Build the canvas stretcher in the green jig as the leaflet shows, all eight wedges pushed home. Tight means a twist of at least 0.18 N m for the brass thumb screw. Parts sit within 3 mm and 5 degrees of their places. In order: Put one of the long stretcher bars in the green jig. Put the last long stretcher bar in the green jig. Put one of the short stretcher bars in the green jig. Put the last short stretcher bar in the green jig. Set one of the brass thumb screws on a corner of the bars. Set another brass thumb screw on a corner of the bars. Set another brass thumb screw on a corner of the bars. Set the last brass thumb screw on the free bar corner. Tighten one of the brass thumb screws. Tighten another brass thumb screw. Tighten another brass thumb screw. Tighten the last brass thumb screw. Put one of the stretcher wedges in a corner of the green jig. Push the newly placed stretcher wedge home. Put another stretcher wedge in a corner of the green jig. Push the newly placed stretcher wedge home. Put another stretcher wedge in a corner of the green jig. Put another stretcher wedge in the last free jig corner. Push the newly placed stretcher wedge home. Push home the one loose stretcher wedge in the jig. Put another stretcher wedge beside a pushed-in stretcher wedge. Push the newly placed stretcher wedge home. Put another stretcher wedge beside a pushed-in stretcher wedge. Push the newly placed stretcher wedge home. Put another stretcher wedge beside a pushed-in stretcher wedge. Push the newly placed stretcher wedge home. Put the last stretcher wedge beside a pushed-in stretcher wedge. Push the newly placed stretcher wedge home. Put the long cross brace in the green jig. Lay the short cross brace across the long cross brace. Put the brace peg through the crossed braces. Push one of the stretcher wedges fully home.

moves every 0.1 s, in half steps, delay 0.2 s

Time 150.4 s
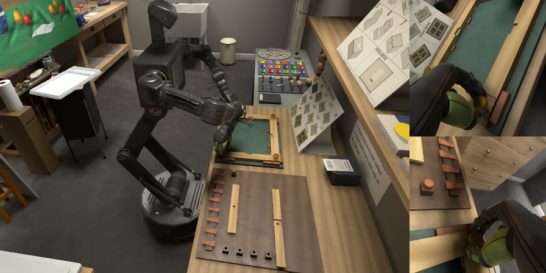C538 R514717503499600499424499435022t515529625i524565626m506566626r490540566l479539560e501635465 L528716594502600502431500573021t516470624i524435625m506433626r490460566l479461560e488656683

R498498500500518500500m499492497r500500497l501500497 L498498500500518500500t501485495i499507498m499509497r500500497l501500497
R498498498500540500500t502514496i499493498m499491497r500500497l501501497 L496498501500538500500t500488497i499505499m500507498r500500497
R498498498500564500500m500491497r500500497e484508479 L498498502502560500500l501499498
R498498498502574500500t501514496r500500497l500500498 L500498502500570500500t500487496i499506498m500509497r500500497l500500498
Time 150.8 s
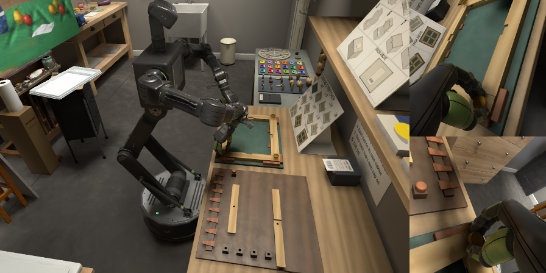C538 R514717503499600499413499451020t515530624i524564625m506565625r490540562l479539556e500636464 L527716594502600502446500584018t516468624i524436625m505434625r490460562l479461556e489653683

R498498498502576498500r500500497l500500498e474508466 L500498500500572500500t500485494i499508497m500510496l500500498
R496498497500576498500 L500498500500574500500t500482494i499509497m500511496r500499497l500500498
R498498498500580500500i499493498r500501498l500501498e468504463 L500498500500578500500m500510496l500499498
R498498498500592500500t502514496r500501498 L502498500500590500500t499482494i499508498
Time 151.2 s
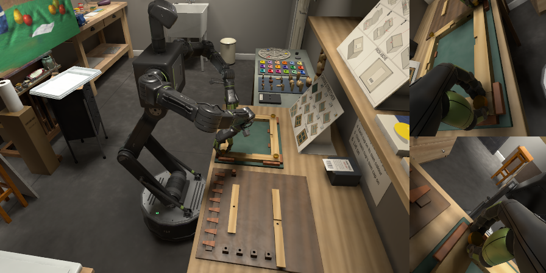C538 R514717503499600499400499505020t515530624i524563625m506565625r490540559l479540553e495638457 L528716594502600502496499600018t517468624i524437625m506434625r490460559l479461553e494650681

R497498495500608498500t502516495i499492498m500490496 L502498500500604500500t499484495i499506499m500509497r499499498l500499499
R497500495500616498500t503518494i498491497m500489496r500501499l500501499e421500434 L502498498498612500500t498487495m500508497l500499499e568518434
R497500495500618500500t503520493i498490497m499488495 L503498496500612500500t498485495i498507498m500509497r500499499
R497500495500618498500r499501499l500501499e411490444 L503498496500612500500t499482494i498508497m500510496r500498499l500499499
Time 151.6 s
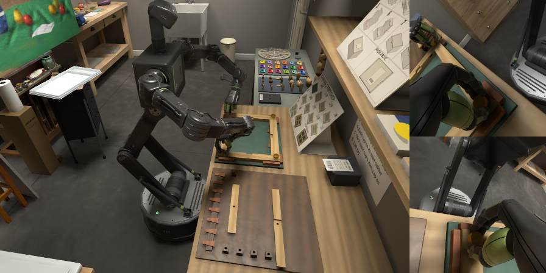C538 R513717503499600499432500573019t514531624i524563625m507566625r490541557l479541552e482639445 L528716594502600499564499577018t517468624i524437625m506434625r490458556l478459552e505654671

R497500495500614498500r499501499 L501498494500610500500e565496417
R496498497500596498500r499502499 L501498496500594498500t498482494
R496500497500576498500 L501498496502574498500
R497500495498566498500 L501498496502564498500
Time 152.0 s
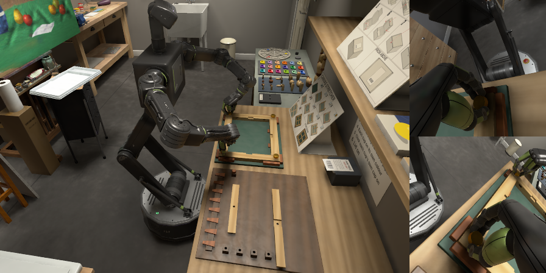C538 R513717503498600500507500600019t515531624i524564625m506566625r490542556l478542551e464636435 L529716594500600498600500510018t516469624i524437625m506434625r490457556l478458551e518654655

R498500498498556498500e475482491 L499498494500568498500e525492454
R498500498498532498500 L499498494500586498500e537460444
L499498494500590498500e540442442
L499498496500556498500
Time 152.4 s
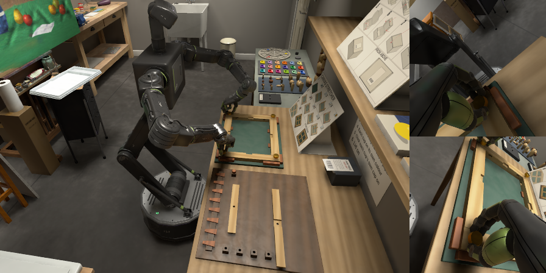C538 R513717503499600501545500589019t516531624i524564625m506566625r490543556l478542551e459633433 L529716593500600498590500457018t516468624i524437625m506434625r490457556l478458551e524651645

Le509484485
Rt501518494i498488496 L496498497500504500500
hold
hold
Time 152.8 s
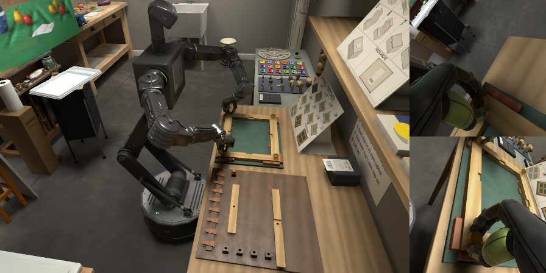C538 R513717503499600501546500589019t516531624i524564625m505566625r490543556l478542551e458634433 L529716593499600499577500436018t516468624i524436625m506434625r490457556l478458551e527645641

R497500495498490500500t500512496i498492498m500492497 L499498496498492498500t498489497i499505499m500507498
R499500496498478500500t500503499i500498499m500498499 L497498495498480498500t500497500i500501500m500502500
R499500496498456500500t500498500i500501500m500501500 L496500497500454498500t500502500i500499500m500499500
R499500496498434500500t499496500i500503500m500504500 L496500499500428498500t500504500i500497500m500497500
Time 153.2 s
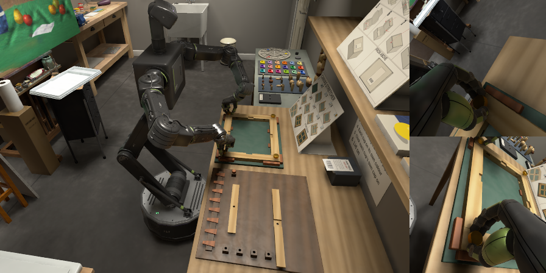C538 R513717503499600501540500592020t516531624i524565626m505566625r490543556l478542551e459634433 L529716593499600499581500441019t516469624i524436625m506433626r490457556l478458551e527646642

R498500498500418500500t499495500i500503500m500504500 L498500502500412500500i500497499m500497499e478506549
R496500499500404500500 L497500504498400500500
R500498502500396500500 L497498506498388498500m500500499
R499498504500394500500e584510549 L495498505500384500500e447500585
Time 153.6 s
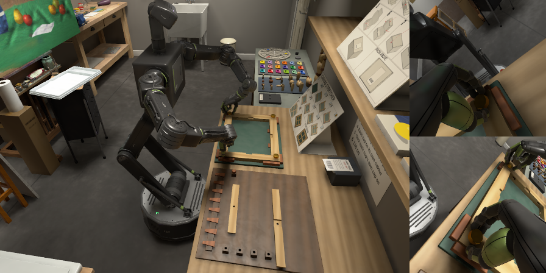C538 R513717502499600500484500599029t515526624i525570626m505571626r490543556l478542551e469637437 L529716593500600499600500499026t516472624i524432625m506430625r490457556l478458551e522647652

R499496506500394500500 L493498505500384500500t500502500i499500501r500501501l500501501
R499496504500392500500m500499500r500499502l500499501 L493500505500382500500t500503500i499499501m500500501r500501502
R500498502498396500500t500498501i499500500r501497503l501497503e570498560 L493498503498386498500i500499501r500502506l501502505e433484573
R500500500498410500500m501499500r500498506l501498505 L494498501498402498500t500502500r500501504l501501504
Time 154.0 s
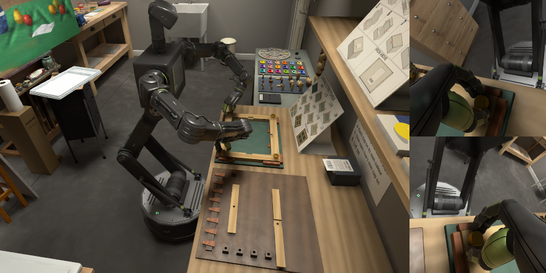C538 R514717503499600501418499557029t515526624i525570626m505571626r490543556l478542551e485639448 L528716594501600500565499576028t516474624i524431625m506430625r490458557l478459551e509647670

R500498500498422500500r500499504 L494496499498414498500r500502506l501502504
R500500500500428500500l500500502e539494542 L494498497500420500500r500501505l501501503
R500498500500432500500r500500502l500500503 L494498497500426500500
R498498500500436500500r500500502 L493498497500428500500l500500502e466516518
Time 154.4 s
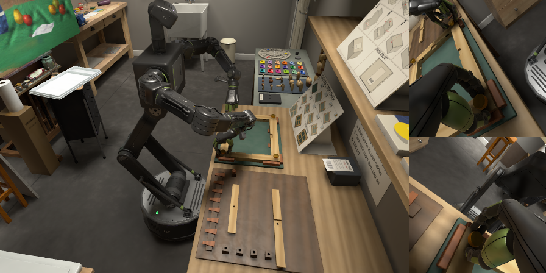C538 R514717503499600500400499499031t515524625i524570626m506570625r490541561l479539556e495638458 L528716594502600501502499600030t515475624i524431626m506430626r490460563l479461557e498643680

R498498502500436500500r500500502l500500503 L493498495498428500500r500500501e463536513
R498498502500432500500r500500502 L495498495500426500500r500500501l500500501e466552506
R498500502498430500500r500500502l501500501 L499498496500422500500l500500501e472564497
R498498502500436500500r500500502l501500501 L500498498500424498500
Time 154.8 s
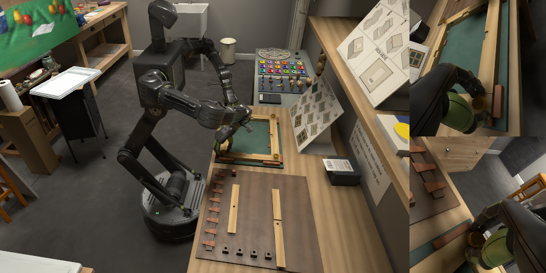C538 R514717503499600499413499451031t515524625i524570626m506570625r490540564l478539559e500636464 L527716594501600502450499587030t515476624i524431626m506430626r490460566l479461559e491650683

R498498500500462500500 L500498498500454498500
R498498498500488498500 L500496498500484498500
hold
L498500500500500500500
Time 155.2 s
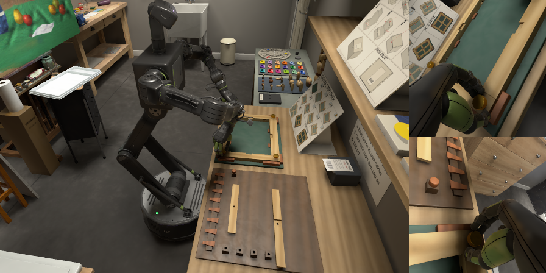C538 R514717503499600499432499426031t515524625i524570626m506570625r490540566l479539560e502635466 L527716594502600502423500564030t515476624i524431626m506430626r490460566l478461559e489657682

hold
L498498500
hold
hold
R498498498
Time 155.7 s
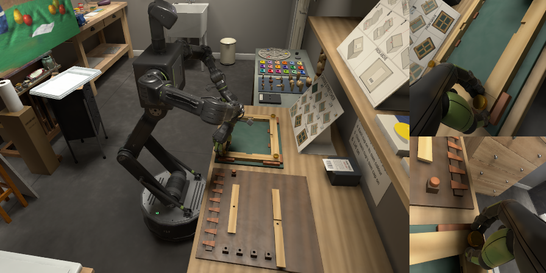C538 R514717503500600499432499427031t515524625i524570626m506570625r490540566l479539560e502635466 L527716594502600502423500564030t515476624i524431626m506430626r490460566l478461559e489657682

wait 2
Rt500502500i500498500m500498500 Li500502500m500502500
R498498498500506500500t500506500i500494500m500495500 L498498500500506500500t500496501i500506500m500506500
R498498498500512500500m500495500 L498498500500512500500
R498498500500514500500t500506500i500494500m500494500 L498498500500514500500t500496500i500505500m500501499
R498498500500514500500t500504499i500498499m500498499 L498498502500514500500i500501500m500503499
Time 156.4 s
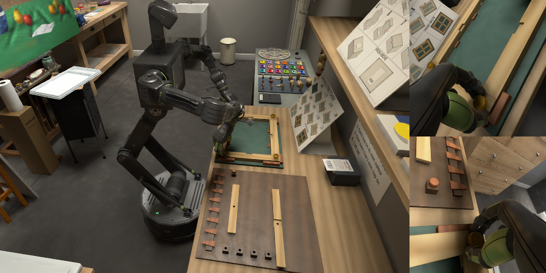C538 R514717503499600499429499430023t515528625i524565626m506567626r490540566l479539560e502635466 L528716594502600502426500567024t516473625i524435626m506433626r490460566l478461559e489656682

R498498500500514500500t501512496i499495498m499494497r500500498l500500498 L496498501500514500500t500494498i499503499m500505498r500500499l501499499
R498500500500514500500t502519493i498492497m499490495r500500497 L498498500500514500500t501487496i498507497m500509497r500500497l501499498
R498498500500514500500t502516495i499493498m499491497l501500497 L498500500500514500500t501480493i498511496m500512495l501499497
R498498500500516500500t502513496r500500497 L496498501500518500500r500500497
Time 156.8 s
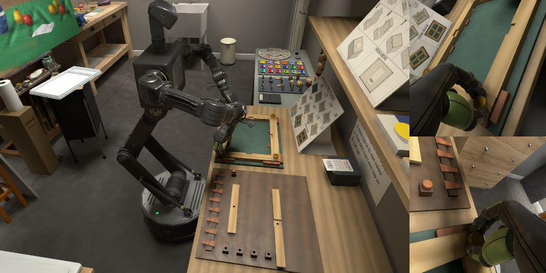C538 R514717503499600499422499438019t515531624i524563625m506566625r490540564l479539558e501636465 L528716594501600502433500575019t516470624i524436625m506434625r490460565l479461558e489655683

R496498499500536500500m500491497r500500497l501501497e494500491 L496498501502536500500m500511496r500500497l500500498e511472504
R496498497500558498500 L498500502502558500500r500500497l500500498e527456499
R498498498500568498500r500500497l500500498 L498500502500568500500r500500497l500500498e529458496
R498498498500570500500t501514496l500500498 L499498504500568500500
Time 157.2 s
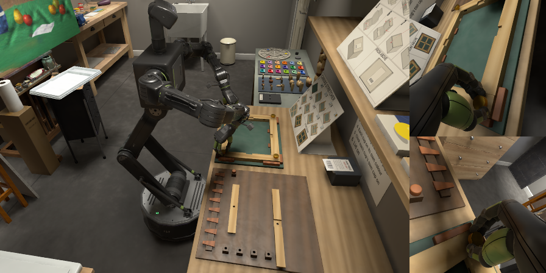C538 R514717503499600499408499461019t515530624i524563625m506566625r490540561l479540555e499636463 L528716594502600502456499590018t516469624i524437625m506434625r490460561l479460555e492649683

R498498498502570500500t501515496r500501497l500500498 L502498502500570500500r500499497l500499498
R498498498500570500500t502514496l500501498 L502498502500572500500
R498498498500576498500t502516495i499493498m500491496r500501498l500501498e463502460 L502498502500578500500e543506468
R496498497500592498500t503517495m500490496r500501498 L502500500500594500500r500499498l500499498
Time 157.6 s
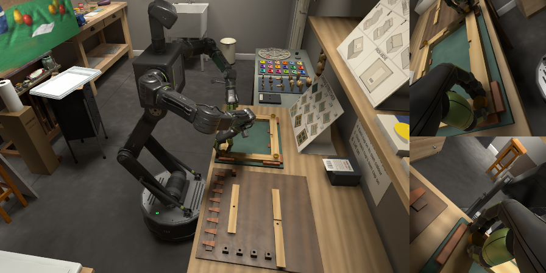C538 R514717503498600499401499513019t515531624i524563625m506566625r490541558l479540553e494639456 L528716594502600501507499600018t516469624i524437625m506434625r490459558l478459553e497646680

R497498495500606498500t503520493i498491497m500488495l500501499e434500440 L502500500500610500500
R497498495500614500500r499501499 L502498498500616500500
R497498495500618498500r499501500e412492440 L503498496502618500500r499499499e571510416
R497500495500618498500t503519494i498490497 L503500496502620500500
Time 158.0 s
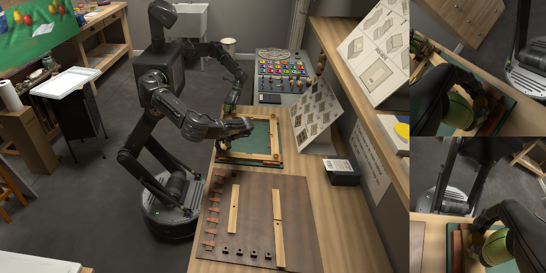C538 R513717503498600499437499577018t515531624i524563625m506566625r490542556l478541551e480639444 L528716594502600499574500567018t517469624i524437625m506435625r490458556l478458551e510649668

R497498495500612498500 L503498496500614498500
R499498496500592498500e435484469 L503498496500592498500e542498429
R499500496498572498500 L501498496502574498500t499482494r500499500
R499500496498564498500 L501498496502566498500
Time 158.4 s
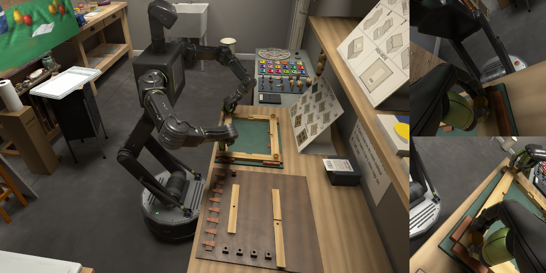C538 R513717503498600501512500599018t515532624i524564625m507567625r490543556l478542551e463636434 L529716594500600498600500494018t517469624i524437625m506435625r490458556l478458551e521650652

R499500496498548498500 L501498496502550500500
R499500496498524498500 L501498496502524500500
L501498496500506498500
hold
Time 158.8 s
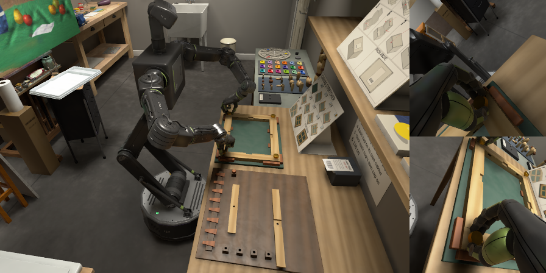C538 R513717503499600501545500589018t516532624i524564625m507567625r490543556l478542551e458634433 L529716593499600499592501460018t517469624i524437625m506435625r490457556l478458551e525649645

hold
R499500496498490500500t501509498i499494499m500493498 L498498498500492498500t499491498i499505499m500506498
R499500494498478500500t500501500i500499500m500499500 L498498498500482498500t501500500i500501500m500501500
R499500494498456500500t500498500i500502500m500502500 L498498498500458498500t500502500i500498500m500498500
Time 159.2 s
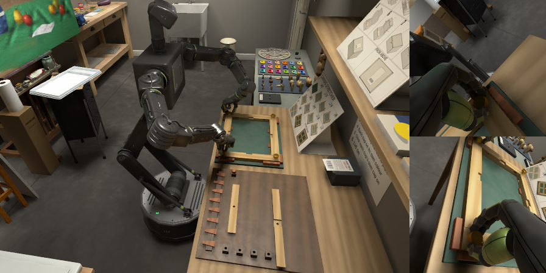C538 R513717503499600501544500590019t516532624i524564626m507567625r490543556l478542551e458634433 L529716593499600499592500462018t516469624i524437625m506435625r490457556l478458551e524649646

R499500496498434498500t499496500i500504500m500504500 L498500498500436498500t500504500i500496500m500496500e483500537
R498500498500420500500t499495499i499503499m500504499 L498500500500422500500i500496500
R498500500500406500500t499496500 L497498504500408500500m500497500
R500498502500396500500t500498500 L495498505500398500500m500499500
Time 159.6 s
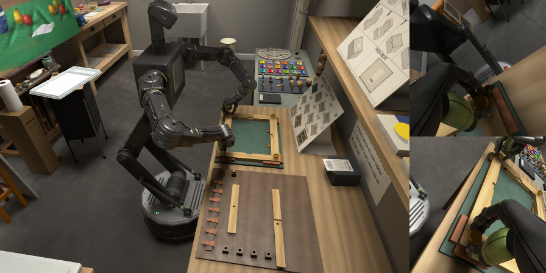C538 R513717502499600500503500600028t516529624i524570626m507572626r490543556l478542551e464637435 L529716593501600499600499503026t517473624i524432625m506431626r490457556l478458551e521650653

R499496504500394500500i500499500e586508549 L495498505500394500500t500501500r500502502l500501502e444494577
R499498504500392500500 L495498503498394500500t499502500i499499500r500503504l500501503
R501498504500392500500t500498500m500497500r500499504l500499503e580502560 L493498503498394498500r500502506l501503504
R501498504498396500500t499498500 L493500503500398498500l501501505
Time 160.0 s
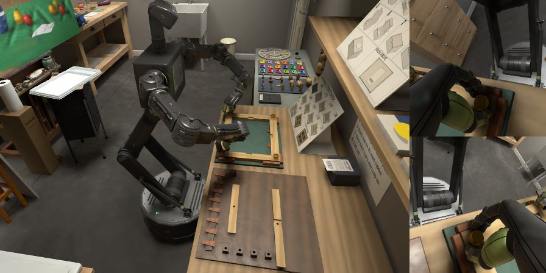C538 R514717502499600500431499572030t516526624i524570625m507573625r490543556l478542551e481639444 L529716594501600500569499573029t516474624i524431625m506430626r490459558l478459553e509649669

R500498500498408500500r501497505l501498506e559494554 L494498501500408500500r500500503
R500500500498418500500t499499500r500499505 L494498499498416500500r500500502l500500503
R500500500500422500500r500499505l500500503 L494498497500422500500r500500502
R498498502500424500500r500501503l500500502e533490539 L493498495500426500500r500500502l500500502
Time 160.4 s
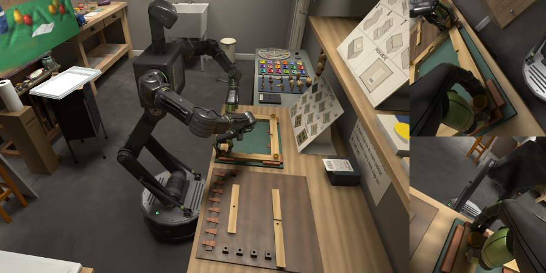C538 R514717503499600500401499511031t515525624i524570625m507570625r490540562l478539557e494639456 L528716594502600501505499600030t516475624i523431625m506430626r490460563l478461557e497646680

R498498502500428500500r500500502 L493498495500426500500t499501501r500500502e467526514
R500498502498426498500 L495498495500424500500r500500502e462554507
R498500502498420500500r500500501l501500501 L499498496500418500500e466568495
R498498500500424500500 L501496496498422498500e476566487
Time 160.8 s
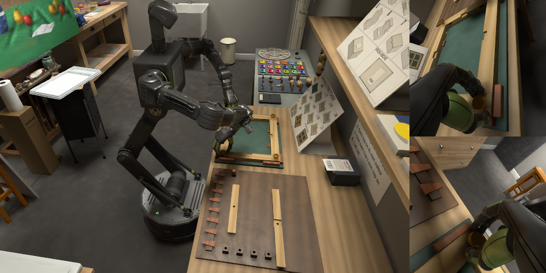C538 R514717503499600499411499455031t515524624i524570625m507570625r490540565l478539559e500637463 L527716594501600502451499587031t515476625i523431625m506430626r490460565l478461559e490651683

R498498500500454500500 L500496498498452498500
L500498498500482498500
hold
hold
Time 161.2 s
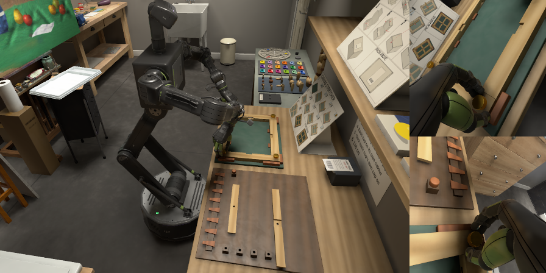C538 R514717503499600499432499426031t515524624i524570625m507570625r490540566l479539559e502635466 L527716594502600501423500564031t515476625i523431625m506430626r490460566l478461559e487660682

R498500500500506500500t500504500i500495500m500495500 L498498500502508500500t500493500i500505500m500506500
R496498499500512500500 L498498502502514500500
R498498498500514500500i500494500m500495500 L498498502500514500500t500493500i500505500m500506500
R498498498500514500500t500503500i500495500m499500500 L498498502500514500500t500497499i500501500m500502499
